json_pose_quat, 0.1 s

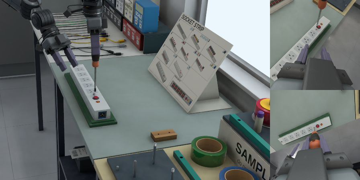R 204 -147 237, 4 -6 -100, -54 -84 3, 32. L 179 -9 131, 12 -70 -71, -99 -17 0, 46. Base. Camera -618 -1310 786, 59 67 -44, 77 -64 5
{"right": {"position": [0.204, -0.147, 0.237], "rotation": [0.022, 0.959, -0.281, 0.028], "gripper": 0.032}, "left": {"position": [0.179, -0.009, 0.131], "rotation": [0.246, 0.705, -0.597, 0.293], "gripper": 0.046}, "base": [0.000, 0.000, 0.000]}

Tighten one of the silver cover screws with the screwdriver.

{"right": {"gripper": 0.000}, "left": {"position": [0.179, -0.008, 0.131]}}
